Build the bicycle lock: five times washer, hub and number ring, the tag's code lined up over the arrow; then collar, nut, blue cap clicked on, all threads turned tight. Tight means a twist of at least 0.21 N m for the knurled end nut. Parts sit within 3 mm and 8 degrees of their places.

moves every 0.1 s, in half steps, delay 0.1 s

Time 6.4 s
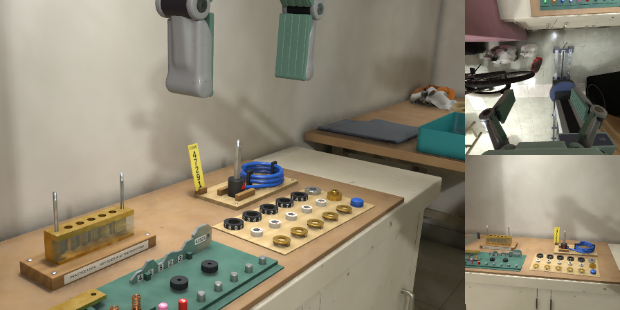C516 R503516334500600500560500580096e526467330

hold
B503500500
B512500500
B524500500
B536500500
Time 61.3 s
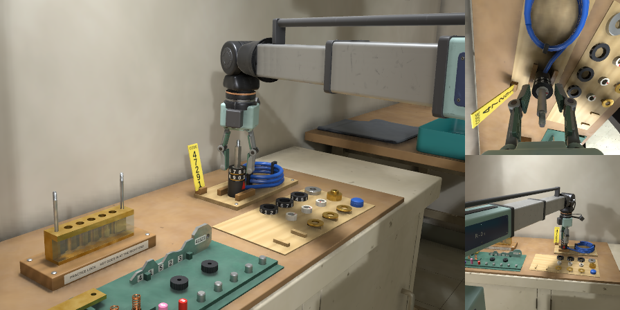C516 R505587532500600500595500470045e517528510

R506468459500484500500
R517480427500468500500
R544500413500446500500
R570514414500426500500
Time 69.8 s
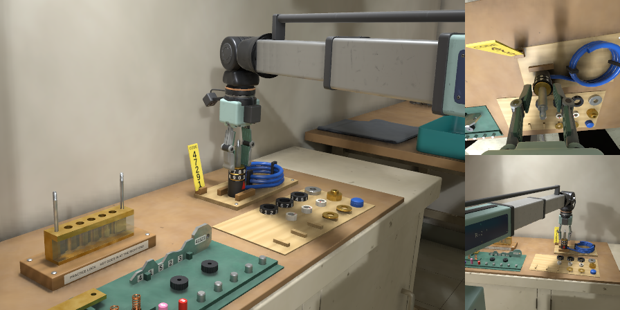C516 R505585531500600500568500573040e517527510

R524492478500492500500
R544502458500476500500
R561514441500456500500
R568522432500436500500
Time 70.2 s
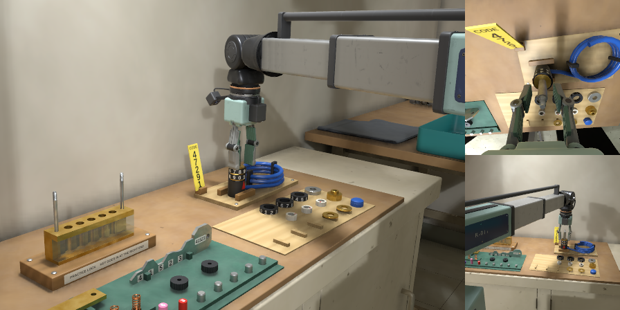C516 R508584528500600500564500577040e520526506

R570526431500422500500
R570530431500416500500
R570534431500424500500
R567538434500440500500
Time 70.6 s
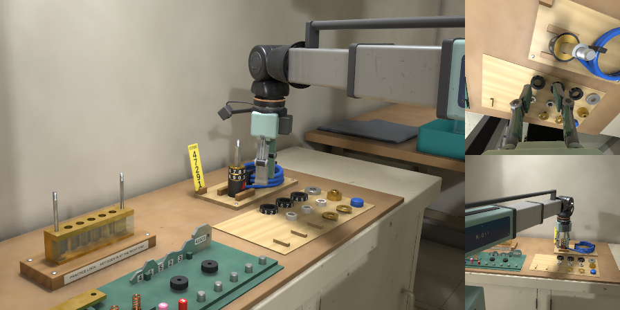C516 R522589514500600500520500598040e535531491

R556538445500460500500
R540534459
R525526476
hold
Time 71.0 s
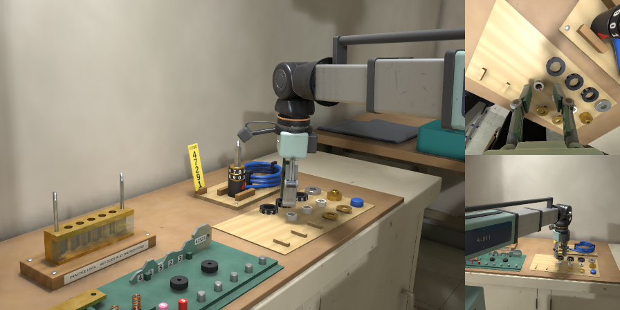C516 R531595505500600500497500600040e543536482

hold
hold
hold
R500512500
R500522500
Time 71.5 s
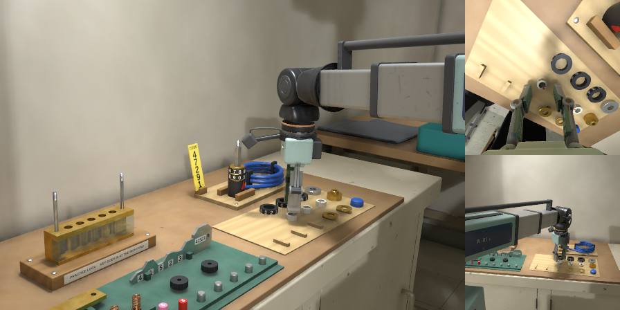C516 R532597504500600500497500600040e544537482

R500530500
R500526500
R500516500
R500508500
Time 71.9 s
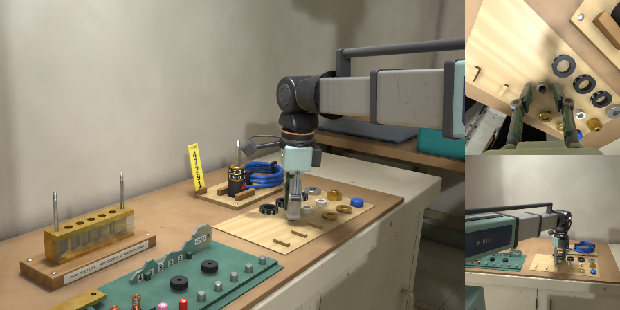C516 R532601504500600500497500600040e543541482

hold
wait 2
R500500500500500500473
hold
hold
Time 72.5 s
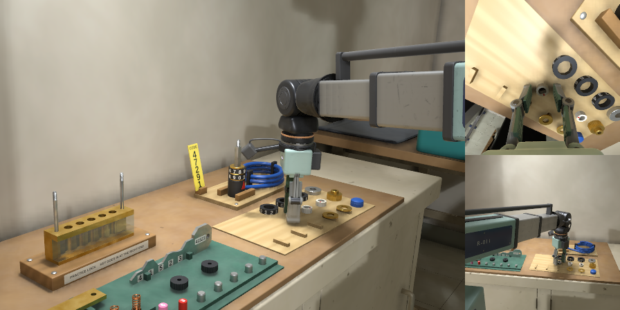C516 R532602504500600500497500600040e544541482

hold
hold
hold
R500492500
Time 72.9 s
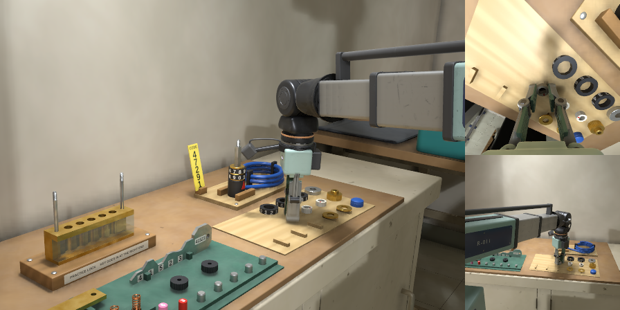C516 R532602504500600500497500600021e543541482

R500480500
R494460507500504500500
R481440518500512500500
R465426532500528500500
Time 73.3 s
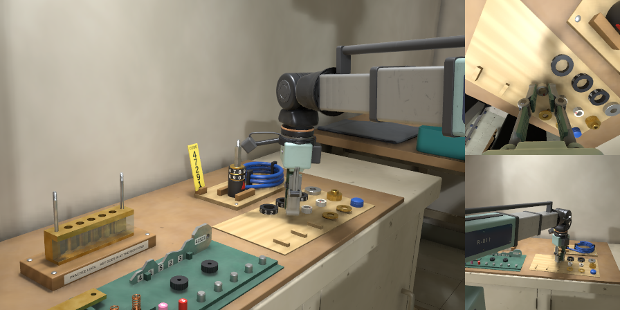C516 R531596505500600500500500600021e543536483

R451422546500550500500
R445424553500570500500
R442428556500584500500
R442430556500588500500
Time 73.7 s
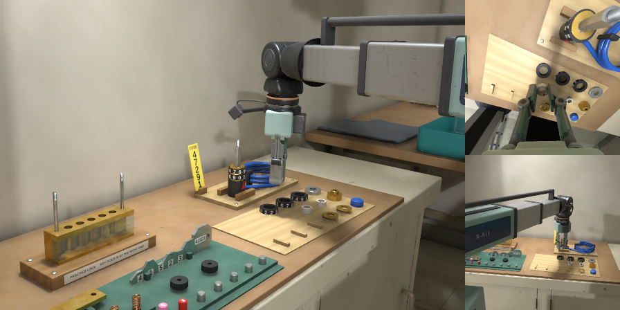C516 R524584513500600500530500595021e536527489

R443430558500588500500
R441432559500580500500
R438432562500564500500
R441446559500542500500
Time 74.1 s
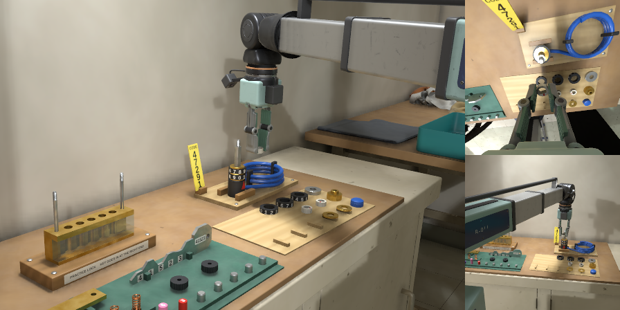C516 R513571523500600500573500568021e526516500

R450466549
R467490532500508500500
R483506517
R496512506
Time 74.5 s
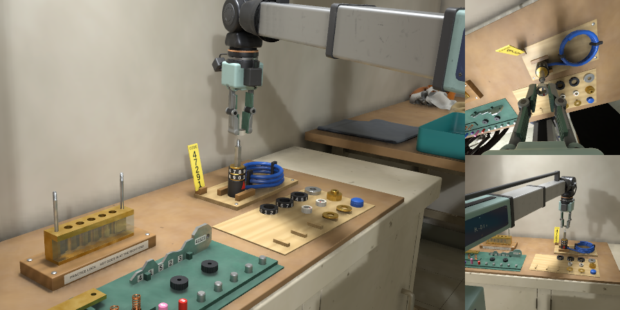C516 R505566531501600500582500557021e517510510

R500512500
R500508500
hold
hold
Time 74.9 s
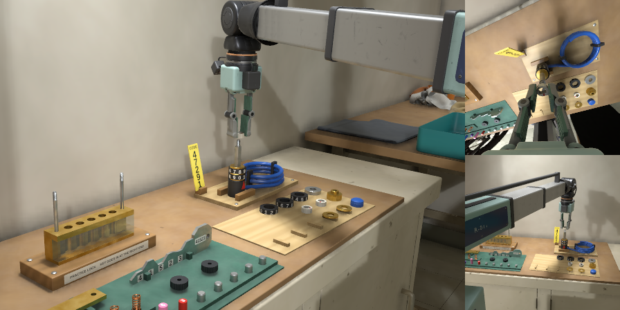C516 R505568531501600500582500557021e517512510

R500502500
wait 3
R500508500
R500516500499502498500
R500524500
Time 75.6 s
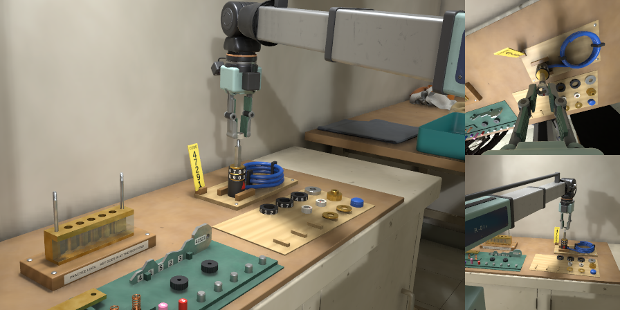C516 R505568531501600500582500557021e517512510

R500524500
R500520500
R500514500
hold
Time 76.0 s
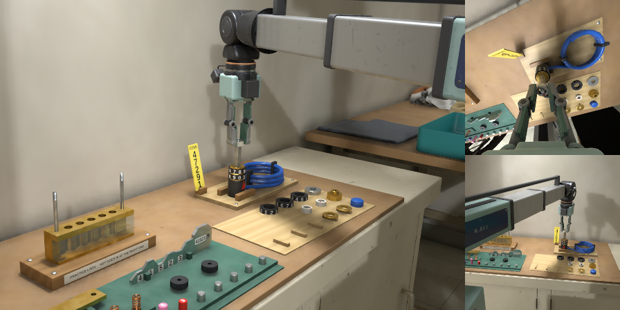C516 R505573531501600500582499557021e516516510

hold
hold
R500508500
R500518500
